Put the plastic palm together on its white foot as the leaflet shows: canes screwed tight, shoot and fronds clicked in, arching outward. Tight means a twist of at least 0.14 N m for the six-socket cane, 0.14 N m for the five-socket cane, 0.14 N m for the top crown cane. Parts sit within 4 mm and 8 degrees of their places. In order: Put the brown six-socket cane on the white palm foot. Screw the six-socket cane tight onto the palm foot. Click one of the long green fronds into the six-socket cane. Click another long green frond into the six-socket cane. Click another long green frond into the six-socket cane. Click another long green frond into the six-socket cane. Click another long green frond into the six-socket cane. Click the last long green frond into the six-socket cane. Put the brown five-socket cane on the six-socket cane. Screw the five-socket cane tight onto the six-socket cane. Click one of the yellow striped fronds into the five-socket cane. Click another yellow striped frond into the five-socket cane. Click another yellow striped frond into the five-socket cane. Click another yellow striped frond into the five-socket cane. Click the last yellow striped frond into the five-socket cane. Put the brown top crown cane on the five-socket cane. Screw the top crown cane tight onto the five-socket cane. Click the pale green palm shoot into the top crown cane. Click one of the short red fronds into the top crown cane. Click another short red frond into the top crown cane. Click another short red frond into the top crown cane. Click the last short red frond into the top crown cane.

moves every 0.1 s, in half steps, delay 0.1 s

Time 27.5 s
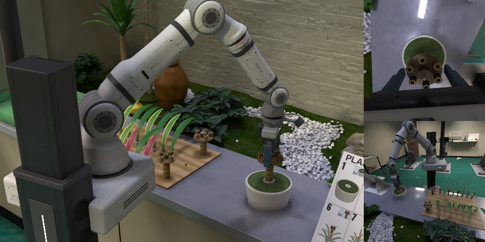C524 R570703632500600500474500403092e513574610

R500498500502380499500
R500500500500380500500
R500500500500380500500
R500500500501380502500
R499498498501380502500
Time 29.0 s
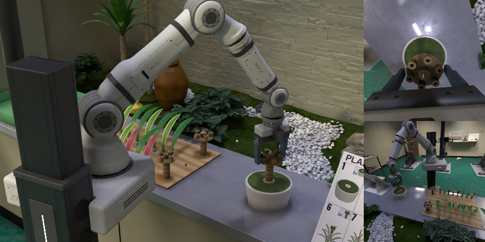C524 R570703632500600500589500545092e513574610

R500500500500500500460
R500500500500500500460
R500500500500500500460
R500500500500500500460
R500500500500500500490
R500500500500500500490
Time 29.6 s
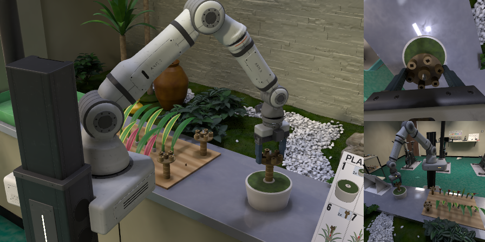C524 R570703632500600500589500545082e513574610

R500500500500520500490
R500500500500554500500
R500500500500584500500
R500500500500604500500
R500500500498614501500
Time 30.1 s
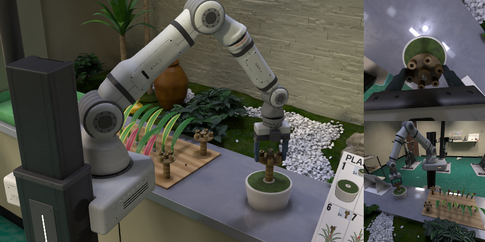C524 R570703632500600500600500503082e513574610

R500500500498616501500
R500500500498616501500
R498500501498618501500
R498500501498618499500
R498500501498616499500
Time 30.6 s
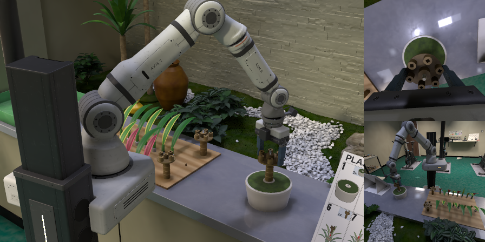C524 R570703632499600500551500414082e513574610

R498500501498616499500
R498500501498616499500
R498500501498618501500
R498500501498618501500
R498500501496616501500
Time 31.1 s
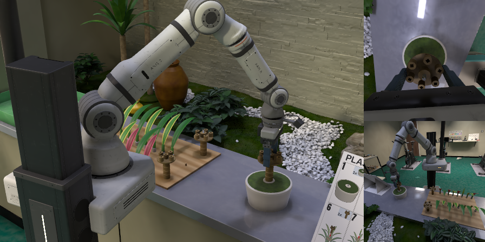C524 R570703632500600501449501414082e513574609

R498500501496616501500
R498500501497616503500
R498500501499612502500
R498500501499604502500
R499500502499596502500
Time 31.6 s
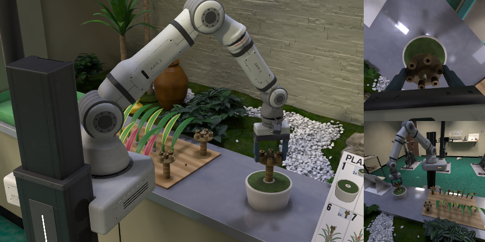C524 R570703632501600500400501500082e513574610

R501500502499588502500
R501500502501578502500
R501500502501568502500
R501500502501558502500
R501500502501546502500
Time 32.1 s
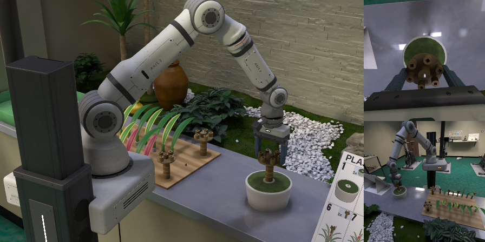C524 R570703632501600499425501566082e513574610

R501500502501536502500
R501500502502528501500
R501500502502522501500
R501500502502516501500
hold
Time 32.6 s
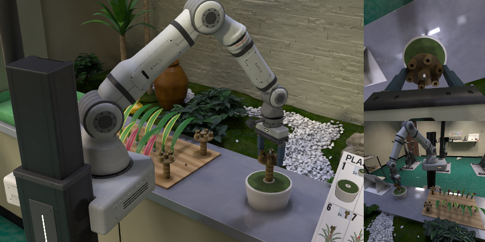C524 R570703632500600499446501584082e513574610

hold
R501500502502502501510
hold
hold
hold
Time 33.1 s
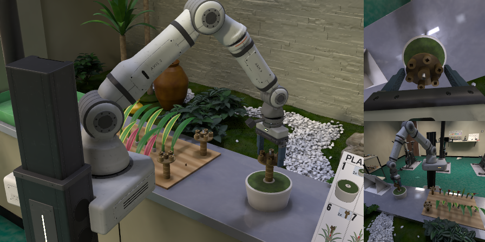C524 R570703632500600500448500586092e513574610

R499496498500500500500
R499482498
R500462500
R498442501
R495432503500496500460
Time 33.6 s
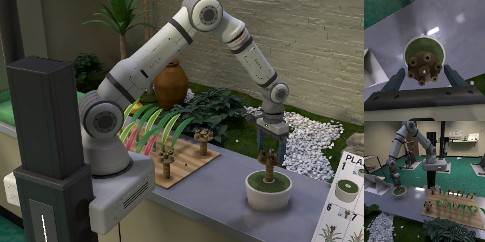C524 R570698632500600500448500586092e512572609

R473448515500482500460
R446472531500464500460
R418492549500442500460
R400498560501426502467
R394502561501416502500
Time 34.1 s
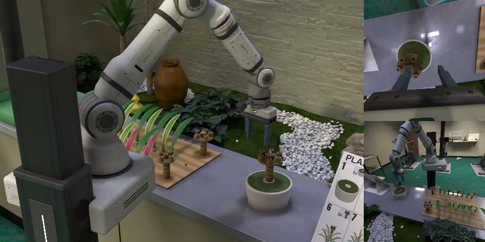C524 R557689640500600500424500565058e502563610

R396506561501410502500
R399508558501404502500
R401508557502402501500
R403508557502402501500
R405508554501400502500
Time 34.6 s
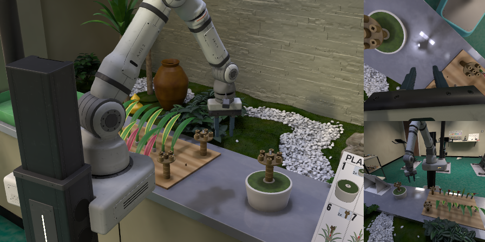C524 R530690656500600500401500485039e489558619

R407508554500400500500
R407510556502400501500
R405510554501400502500
R407510554501400502500
R405510556501400502500
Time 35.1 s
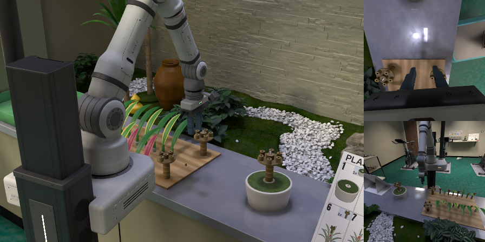C524 R505693670500600499452500413039e477556629

R403512557501402502500
R402512559501404502500
R400512560501406502500
R399514558501412502500
R401514557501420502500
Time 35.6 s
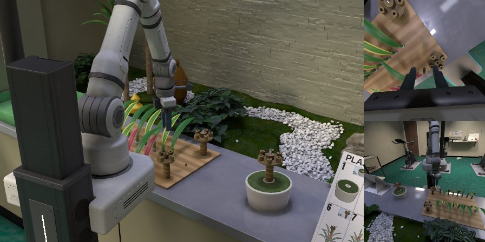C524 R479696686500600499537499407039e463558639

R414512552502434501500
R430510541501450502500
R450506530501468502500
R466504519501482502500
R484502508500492500500
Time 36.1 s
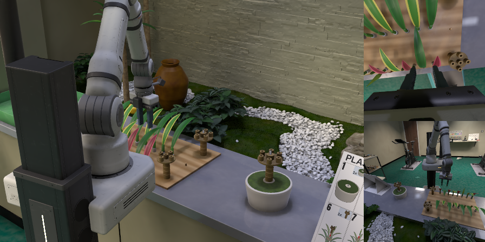C524 R460699697500600500576500435039e452562647

hold
hold
hold
hold
R500510500
R500524500
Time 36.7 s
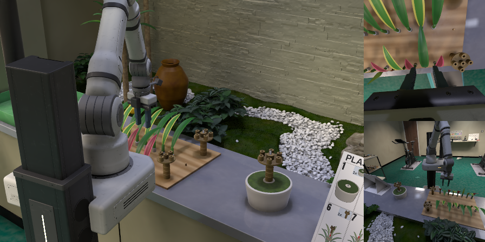C524 R459699697500600500577500436039e451562648

R498544501502498501500
R498558501
R500560500500500500500
R500552500
R500542500
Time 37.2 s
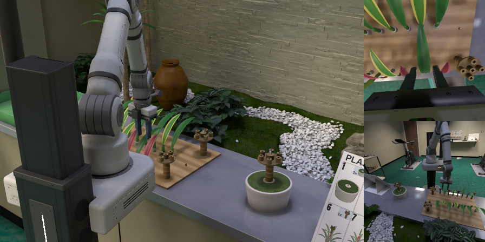C524 R459712697500600500577500437039e452570655

R499532498
R500522500
R500514500
hold
hold
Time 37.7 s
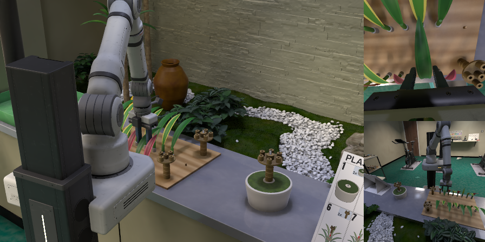C524 R459719697500600500577500437039e453575659

R500500500500500500461
hold
hold
hold
hold
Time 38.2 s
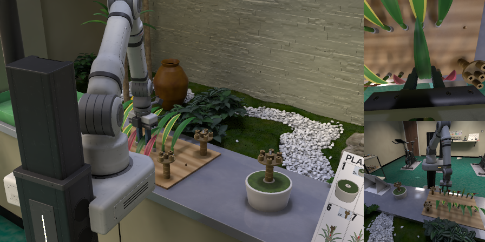C524 R459719698500600500577500437029e453576659

hold
R499480498
R499456498
R505420497500506500500
R513394493500516500500
R532380481500524500500
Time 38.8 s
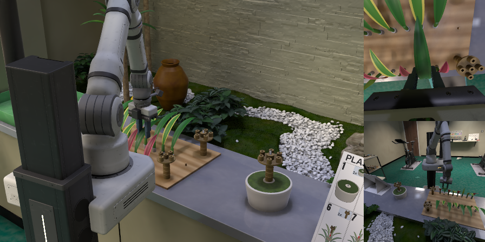C524 R460707697500600501575500434029e452569654

R553380467501530498500
R575392455501536498500
R589408445499538498500
R601426438499540498500
R611438435499542498500
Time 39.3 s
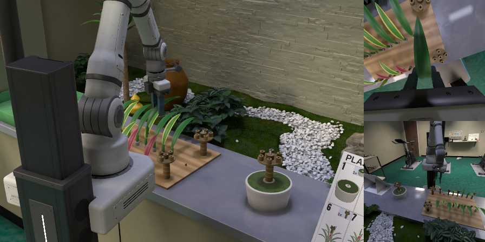C524 R477679686501600502552501415029e456551631

R616450432499544498500
R620460429499546496500
R620468429499548496500
R621474426499548496500
R623482426498548494500
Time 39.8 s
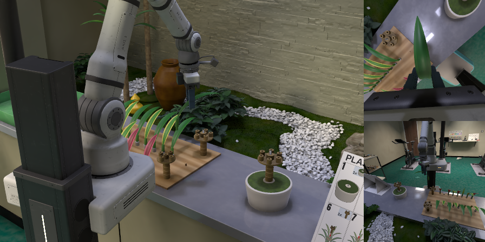C524 R508667668503600502513501401029e464545615

R623488426498548494500
R623492426499546496500
R625494425499546496500
R627500425499546496500
R626504427497544497500
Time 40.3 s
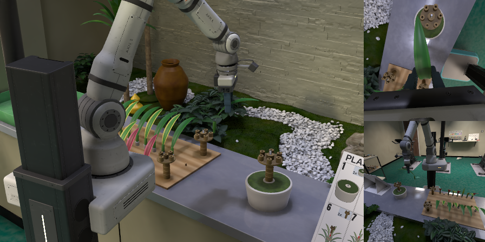C524 R540664648506600499471501404029e476546608

R625508425497542497500
R625512425497540497500
R621516426499536496500
R616520430499532496500
R600522440497526497500
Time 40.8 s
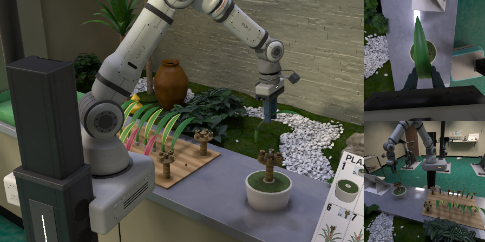C524 R571666629507600496439501420029e494555603

R580522452498520499500
R554522469499512498500
R532520481499508498500
R514512492
R506506498
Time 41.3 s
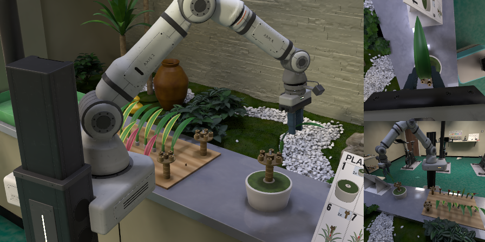C524 R587671619507600494429501430029e507564601

hold
hold
hold
R496500499
R491502496
R488504495
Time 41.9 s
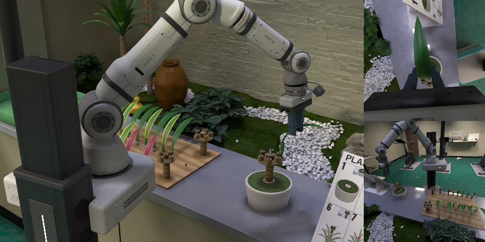C524 R587672619507600493429501430029e507564601

R491504496
R493504498
R493504498
R495506497
R498504499
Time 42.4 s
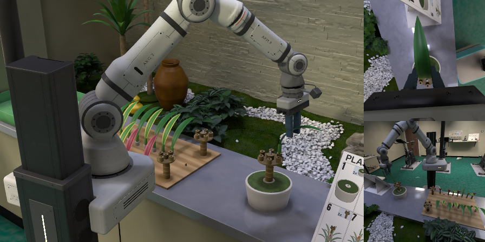C524 R585673618507600494429501430029e506563600

R498506499
R498510501
R500512500
R500512500
R500512500
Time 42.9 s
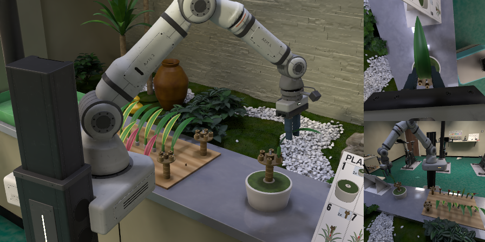C524 R584676618507600493429501430029e507564600

R500512500
R500510500
R500510500
R500512500
R500516500
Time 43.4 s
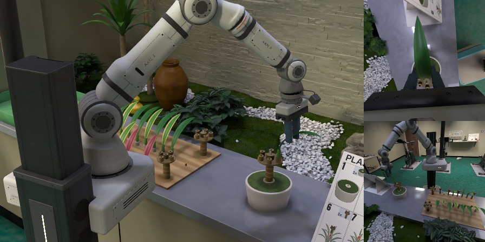C524 R584678618508600494429501430029e508565601

R498520501
R499526502
R499528502
R501502502500500500500
R501502502501500502500
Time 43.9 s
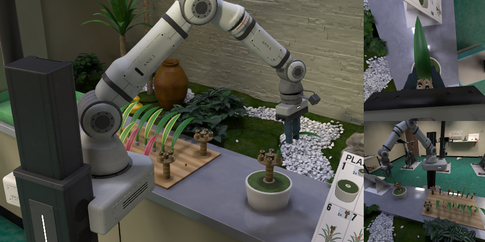C524 R585678618508599493429501430029e508565601

hold
hold
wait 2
R498498501501502502500
R498494501
R500492500
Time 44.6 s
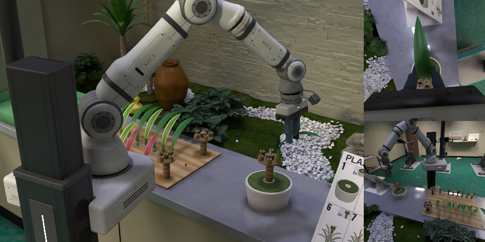C524 R584678618508599493429501429029e508565601

hold
hold
R500496500
R500500500
hold
hold
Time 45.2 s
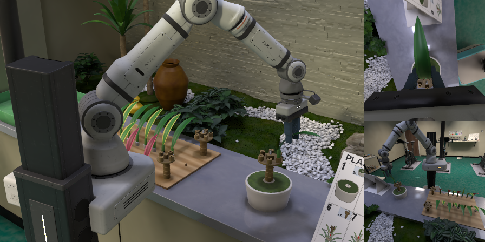C524 R584678618508600494429501429029e508565601

R500502500500502500517
hold
hold
hold
hold
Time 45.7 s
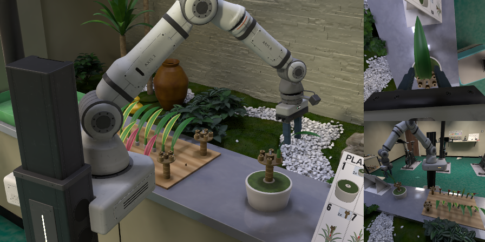C524 R584678618507600494429501430046e508565601

hold
R500490500
R500474500
R497458503500498500500
R490454509501496502500
R476464527501490502500
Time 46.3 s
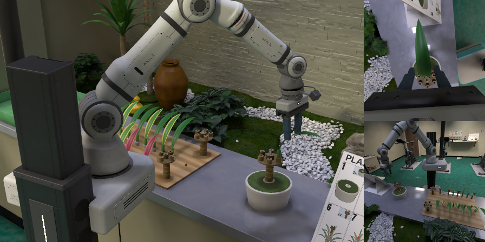C524 R584673618507600494429501430046e506563600

R454486554500482500500
R433506576500474500493
R419518592501466502500
R413524600501458504500
R409528603503452503500
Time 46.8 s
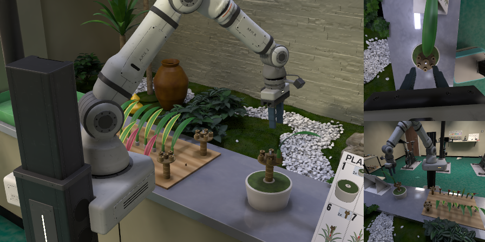C524 R571671634508600495443500418039e498558606

R409530603503450503500
R409530601501448504500
R411530600501446504500
R411530600501444504500
R411532600501444504500
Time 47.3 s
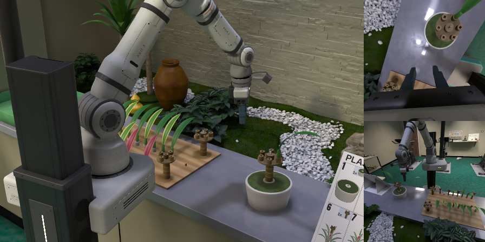C524 R547679661506600499486500401039e489558619

R411532600502444506500
R411532600501444504500
R410534598499446504500
R411534600499448504500
R413534600499450504500
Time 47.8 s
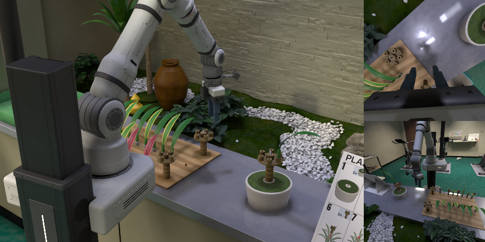C524 R523687687503600501537500407039e482563635

R414532597501452502500
R415532595501458502500
R423530585501466502500
R436526571499474502500
R454518554501480502500
